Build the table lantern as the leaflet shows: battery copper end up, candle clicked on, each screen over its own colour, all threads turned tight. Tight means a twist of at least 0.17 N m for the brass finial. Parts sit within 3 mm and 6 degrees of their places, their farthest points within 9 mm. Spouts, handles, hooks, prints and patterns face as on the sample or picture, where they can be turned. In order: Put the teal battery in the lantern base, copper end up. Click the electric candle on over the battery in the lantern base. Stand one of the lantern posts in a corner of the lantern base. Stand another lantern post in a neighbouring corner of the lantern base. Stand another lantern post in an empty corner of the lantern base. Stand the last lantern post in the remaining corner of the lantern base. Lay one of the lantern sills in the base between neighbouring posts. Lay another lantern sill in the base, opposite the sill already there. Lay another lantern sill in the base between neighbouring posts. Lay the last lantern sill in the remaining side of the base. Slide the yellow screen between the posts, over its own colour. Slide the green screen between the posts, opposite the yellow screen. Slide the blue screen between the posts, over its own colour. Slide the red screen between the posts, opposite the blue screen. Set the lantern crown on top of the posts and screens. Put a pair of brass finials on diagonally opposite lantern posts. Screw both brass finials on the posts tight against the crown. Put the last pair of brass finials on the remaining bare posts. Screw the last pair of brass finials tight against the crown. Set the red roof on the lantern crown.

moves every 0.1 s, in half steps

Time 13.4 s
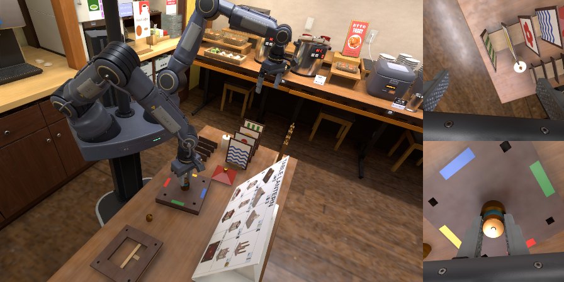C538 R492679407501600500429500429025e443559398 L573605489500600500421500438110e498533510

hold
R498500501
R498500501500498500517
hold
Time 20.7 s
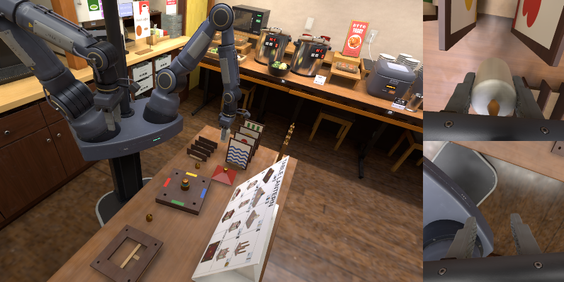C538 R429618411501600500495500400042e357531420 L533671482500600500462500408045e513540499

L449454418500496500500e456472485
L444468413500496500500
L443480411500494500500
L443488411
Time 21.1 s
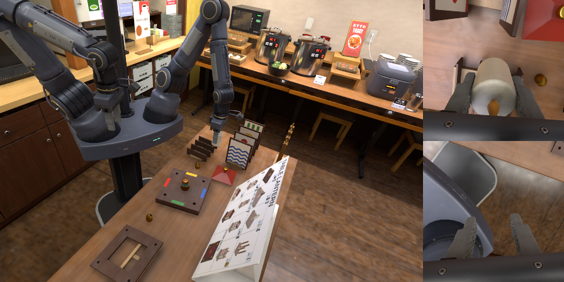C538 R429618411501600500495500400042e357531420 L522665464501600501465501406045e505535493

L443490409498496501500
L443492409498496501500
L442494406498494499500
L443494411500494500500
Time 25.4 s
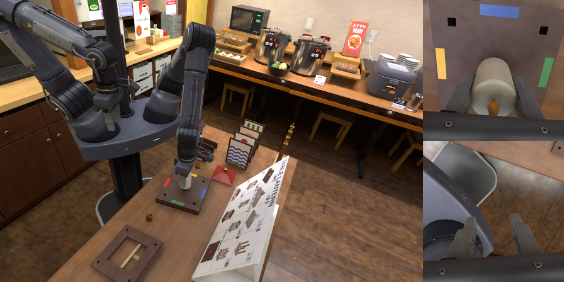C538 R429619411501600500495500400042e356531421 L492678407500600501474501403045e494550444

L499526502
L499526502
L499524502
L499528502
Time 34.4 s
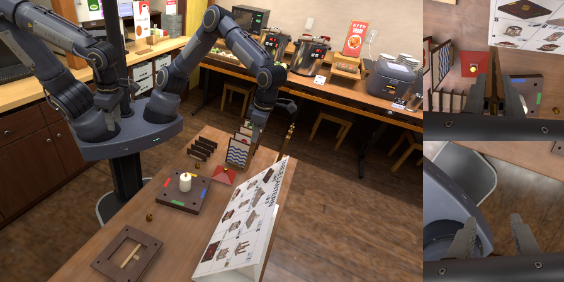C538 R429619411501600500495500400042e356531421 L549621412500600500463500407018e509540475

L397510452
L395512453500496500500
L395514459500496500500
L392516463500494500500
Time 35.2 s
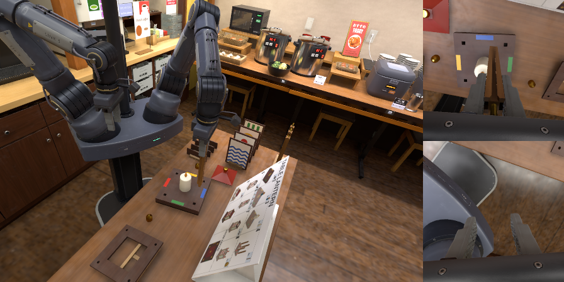C538 R429619411501600500495500400042e356531421 L504628395500600500470500405018e496537467

L392526479500496500500
L390528483500496500500
L394528484499496502500
L401528488499496502500e471506471
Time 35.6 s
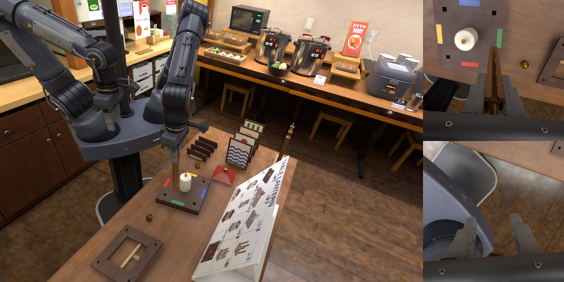C538 R429619411501600500495500400042e356531421 L481635391500600501473501404018e488537460

L427520493500496500500
L449514498
L475506499
L491502502498500501500
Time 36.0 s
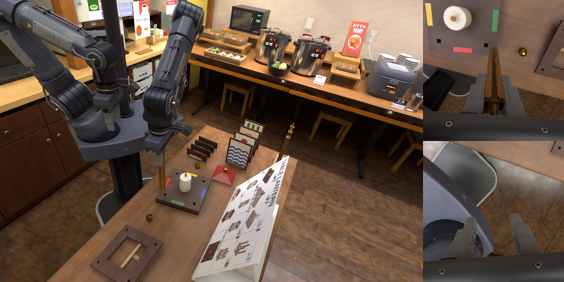C538 R429619410501600500495500400042e356531421 L472638390500600500474501403018e484538456

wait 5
L501498502
hold
hold
hold
L501502511
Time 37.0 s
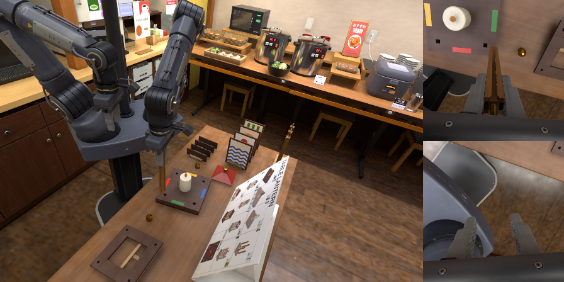C538 R429619410501600500495500400042e356531421 L472638391500600500474500403018e484538456

L502508521
L505514526
L506516523
L504516516
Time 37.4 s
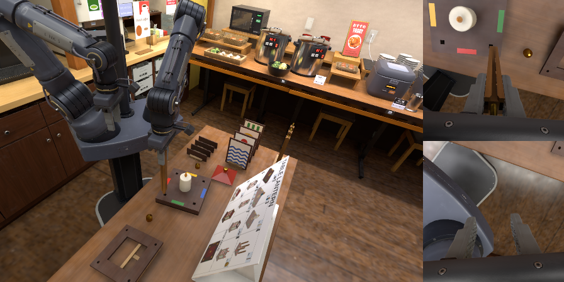C538 R429619411501600500495500400042e356531421 L473640395500600500474500403018e485537458

L502516509
hold
hold
hold
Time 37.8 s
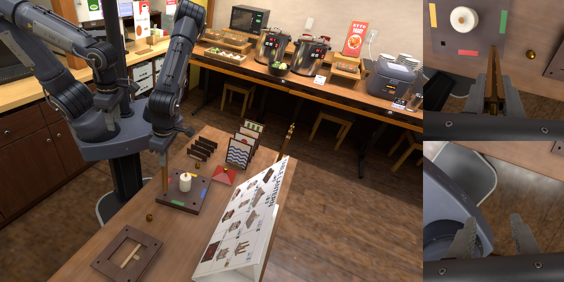C538 R429619410501600500495500400042e356531421 L473643396500600500474500403018e485537458

L497502503
L497506503
L499510502
L499512502
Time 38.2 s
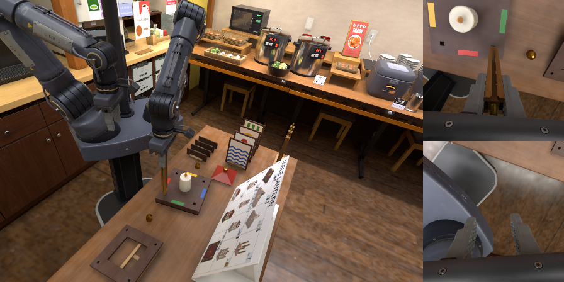C538 R429619410501600500495500400042e356531421 L473644396500600500474500403018e485538457

L499516504
L499520502
L499524502
L499528502
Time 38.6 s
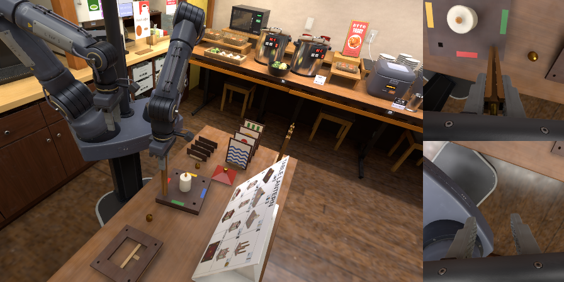C538 R429619411501600500495500400042e357531420 L473648396500600500474500403018e484539455

L499530502
L499530502
hold
hold
hold
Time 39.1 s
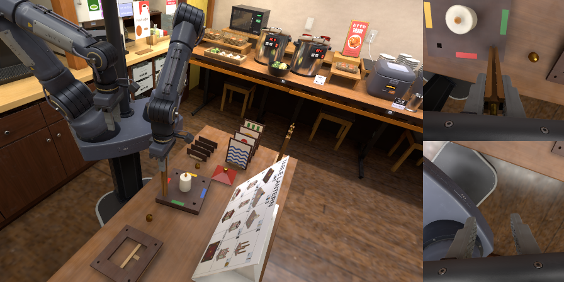C538 R429619411501600500495500400042e357531420 L473649396500600500474500403018e484539453

L499520502
L499514502
L499508502
L499502504500500500514
L499500504
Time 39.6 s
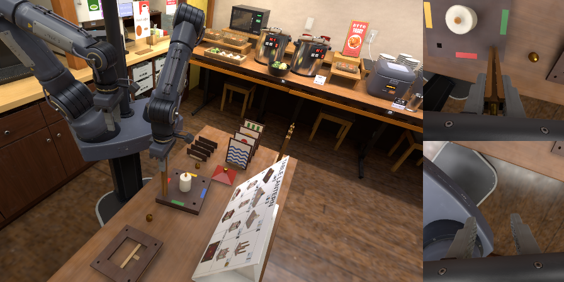C538 R429619411501600500495500400042e356532421 L473649396500600500474500403018e484539454

hold
L499498502
hold
hold
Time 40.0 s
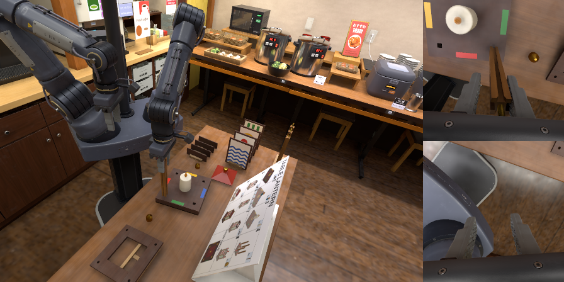C538 R429618410501600500495500400042e356532421 L473649396500600500474500403032e484539454

L499494502
L499478504
L499460504
L499442502
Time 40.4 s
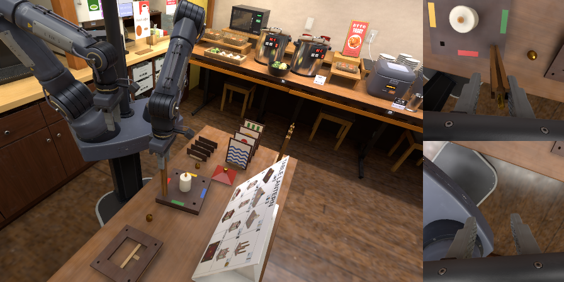C538 R429618411501600500495500400042e356531421 L473643396500600500474500403032e484538456

L499432502
L499434502
L503442503
L519456512
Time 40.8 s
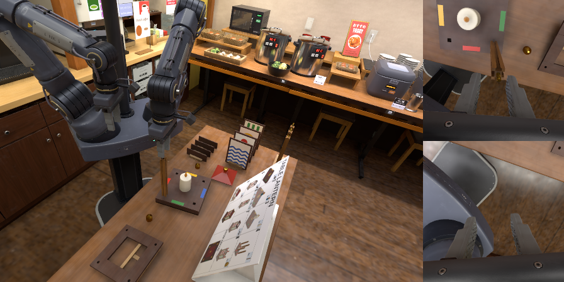C538 R429619410501600500495500400042e356531421 L474630396500600500474500403032e484534463

L539472522500502500500
L568484532500504500500
L588486542500504500500
L599488547500504500500
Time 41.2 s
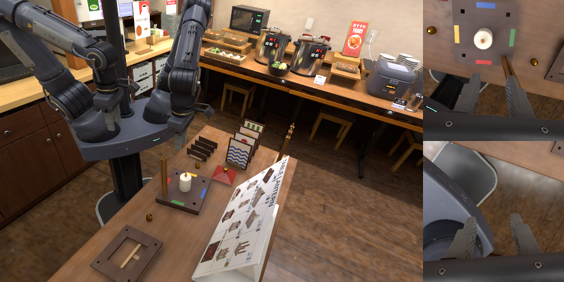C538 R429619410501600500495500400042e356531421 L489626403500600500472500404032e489533472

L602492550500504500500
L604494549500506500500
L601494548
L604494549501504498500
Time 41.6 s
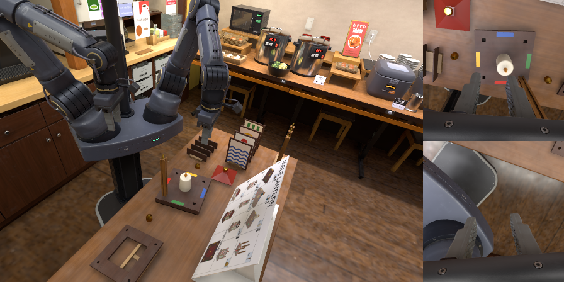C538 R429619411501600500495500400042e356531421 L512625413499600500468499405032e495532481

L604496549501506498500
L601498548
L601496548500504500500
L604496549500504500500
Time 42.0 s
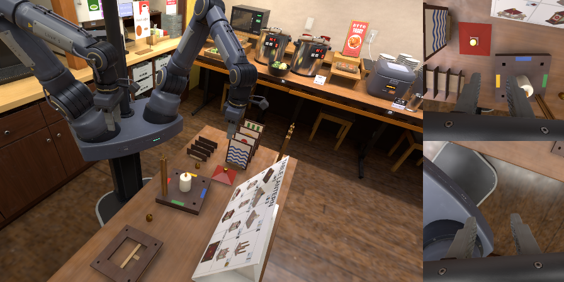C538 R429619411501600500495500400042e356531421 L534624422499600500465499406032e500534485

L601498548501506498500
L603500548501506498500
L603498548
L603498548500504500500
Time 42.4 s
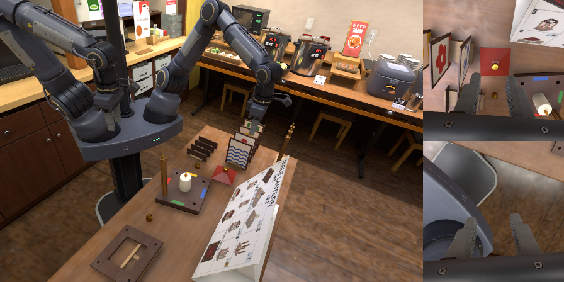C538 R429619411501600500495500400042e356531421 L556624432500600500462500408032e506537486

L603498548500506500500
L601498548501506498500
L601498548501504498500
L597500545501504498500
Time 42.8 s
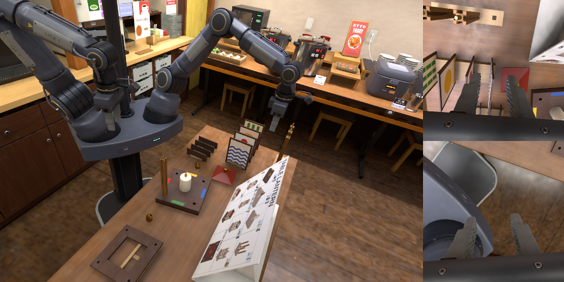C538 R429618411501600500495500400042e356531421 L579624442500600500458500409032e515543484

L590500541500504500500
L568500532500504500500
L547498524
L521498512
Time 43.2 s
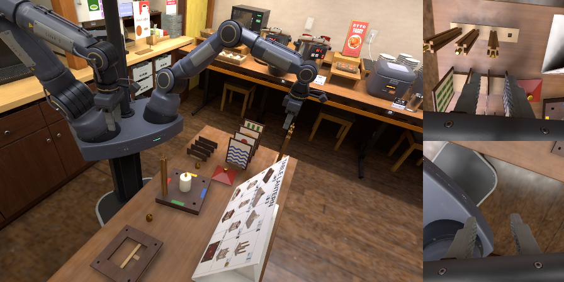C538 R429618411501600500495500400042e356531421 L592625448499600500456500410032e523550482

hold
hold
hold
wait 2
L496496499
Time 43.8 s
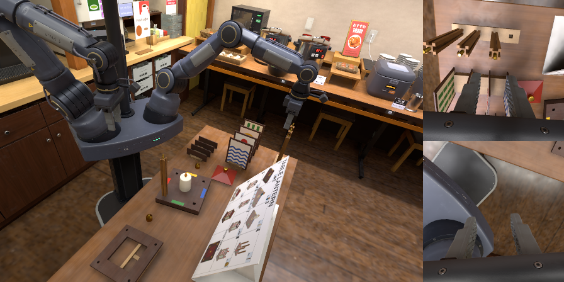C538 R429618411501600500495500400042e356531421 L592625448500600500456500410032e523551482

hold
hold
hold
L510510495
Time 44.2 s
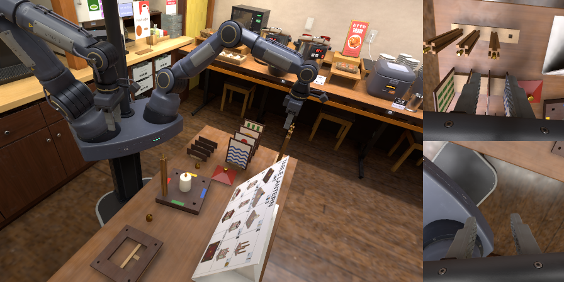C538 R429618411501600500495500400042e356531421 L592624448500600500456500410032e523551482

L522522490
L522536490
L514544494
L504550499
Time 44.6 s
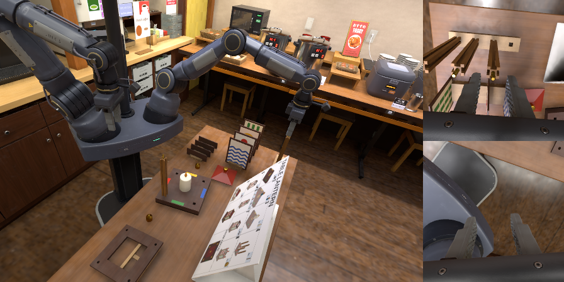C538 R429619411501600500495500400042e356531421 L597633446499600500456500410032e528556479

L498554501
L498556501
L498556499
L498548499
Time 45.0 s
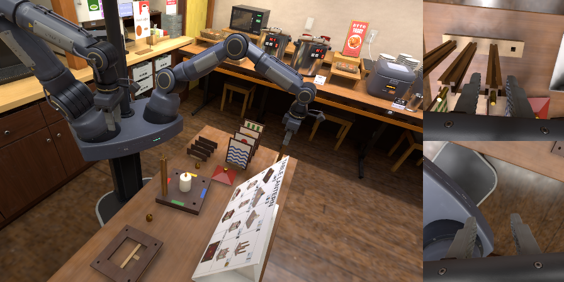C538 R429618411501600500495500400042e356531421 L597645446499600500456500410032e530559478

L498540501499502498469
L498520501
L498504501500500500500
hold
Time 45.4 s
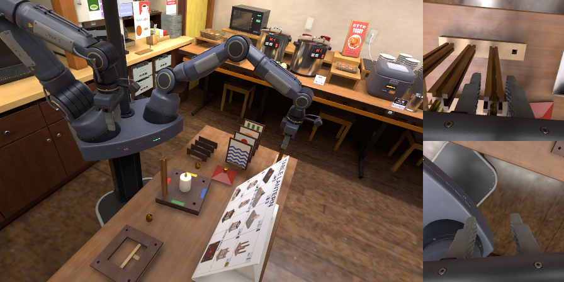C538 R429618411501600500495500400042e356531421 L597649446500600500456500410023e531561478

hold
hold
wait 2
L498496501
L498480501
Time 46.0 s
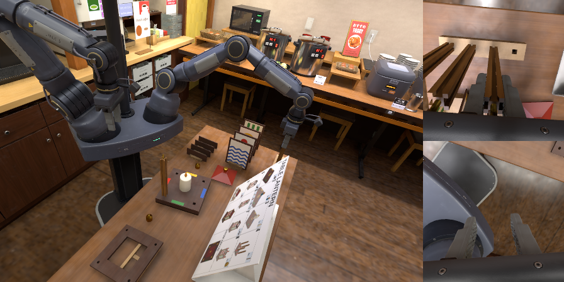C538 R429619411501600500495500400042e356531421 L597649446500600500456500410018e531561478

L496462501
L494448498
L490448499500498500500
L467452492
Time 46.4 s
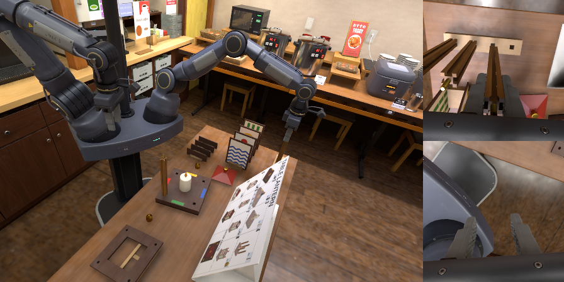C538 R429618411501600500495500400042e356531421 L595639446500600500457500410018e529557479

L437462486500496500500
L412470481500496500500
L394476478500496500500e445442526
L388482478500494500500
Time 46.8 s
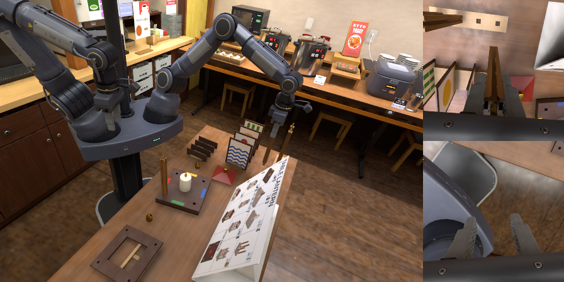C538 R429618411501600500495500400042e356531421 L576633442501600500459500409018e518546482

L390488477500494500500
L388492476499494502500
L388492476499496502500
L388494476499496502500
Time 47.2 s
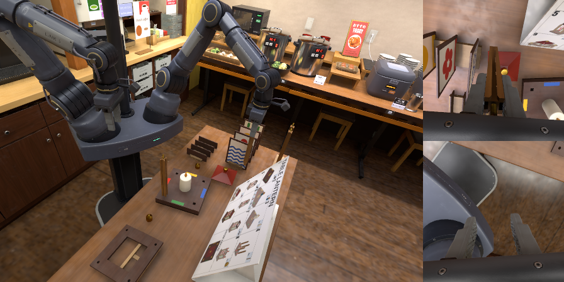C538 R429619411501600500495500400042e357531420 L553632436500600500463500407018e507537487

L386496475502494501500
L390498477502494501500
L392500477500496500500
L390502477499496502500
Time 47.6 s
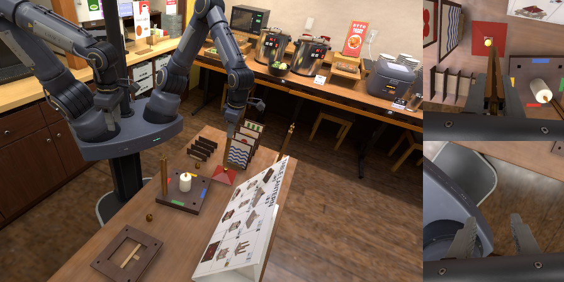C538 R429619411501600500495500400042e357531420 L529632431501600500466501406018e500533490

L388502476499494502500
L388506476499494502500
L388508478500494500500
L388510476
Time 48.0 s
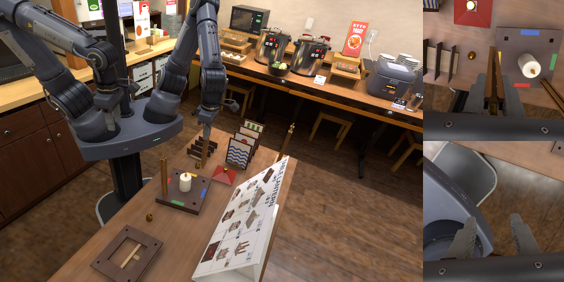C538 R429619411501600500495500400042e357531420 L506634426500600500470501404018e495531490

L388512476499496502500
L396512478499494502500
L402512480
L425512487500496500500
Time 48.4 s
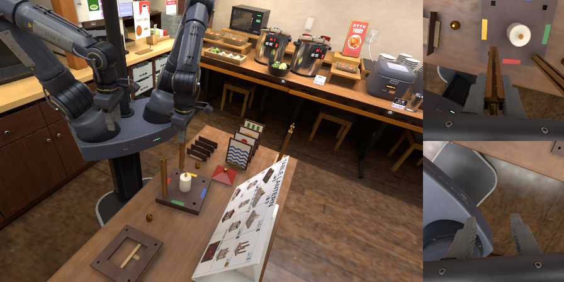C538 R429619411501600500495500400042e357531420 L484637422500600501473501404018e491530484

L451508490
L474502495
L492500500
hold
hold
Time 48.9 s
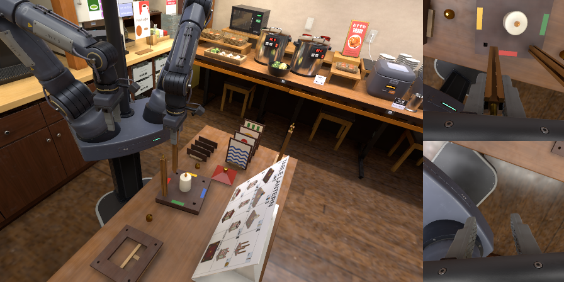C538 R429619411501600500495500400042e357531420 L480638420500600500474500403018e489530481

hold
hold
L501498502
hold
L501500502
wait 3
L501502511
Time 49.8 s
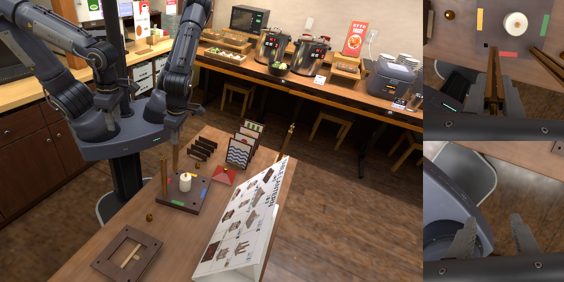C538 R429619411501600500495500400042e357531420 L480638421500600500474500403018e489530481

L505508520
L505512526
L503514524
L502516515
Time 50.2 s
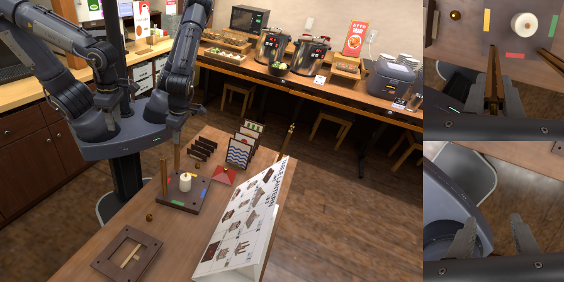C538 R429619411501600500495500400042e357531420 L481641425500600500474500403018e490530483

L502514507
L499508504
L499502502
hold
hold
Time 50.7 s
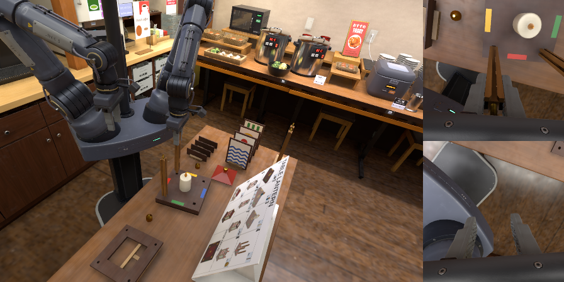C538 R429619411501600500495500400042e357531420 L481643426500600500474500403018e490530482

L500500500498500501500
L500504500
L499510502
L498514501
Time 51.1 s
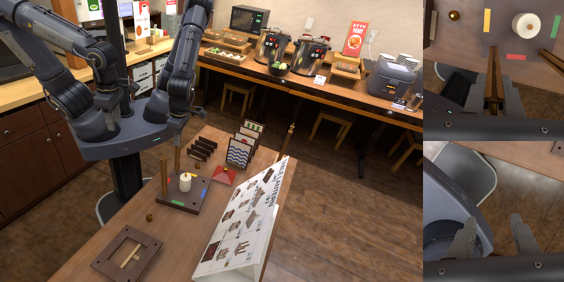C538 R429619411501600500495500400042e357531420 L482644425499600499474499403018e490530481

L498518501
L498520501
L499524502
L499528502
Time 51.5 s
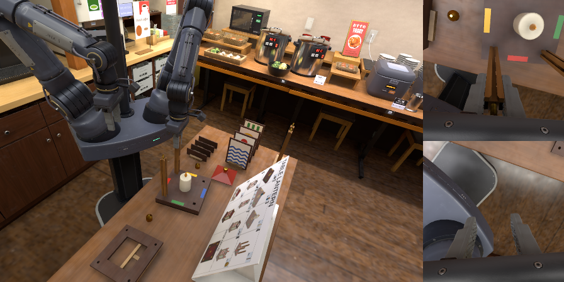C538 R429618411501600500495500400042e357531420 L481647426500600500474500403018e490531478

L500530500
L500528500
L499526502
hold
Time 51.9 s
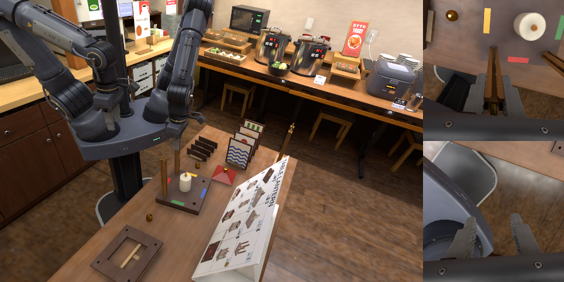C538 R429619411501600500495500400042e357531420 L481649426500600500474500403018e490531476

hold
L499520502
L499514502
L499508502
L500502500499500502514
